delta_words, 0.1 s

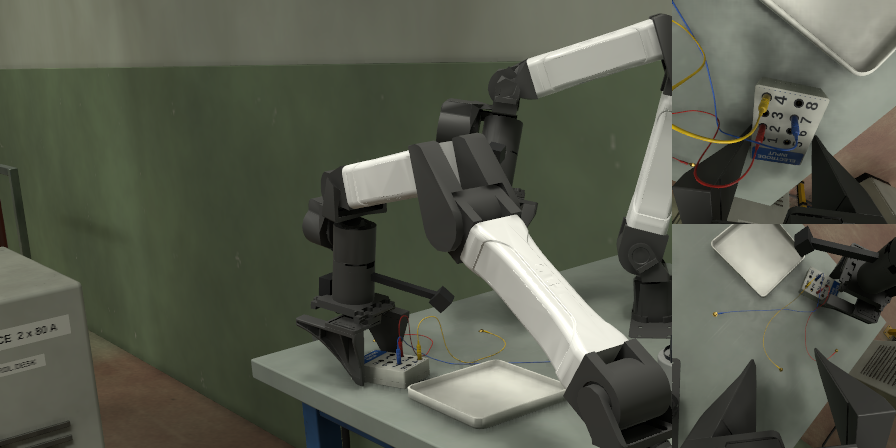R 180 346 1476, -28 91 -32, -96 -27 7, 75. L 12 478 1373, -11 99 8, -62 -1 -78, 75. Camera 491, -2 20 98, 100 9 0

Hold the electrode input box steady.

R right 0 tipaway 0 L left 1 up 3 away 1 tipaway 0 open 1
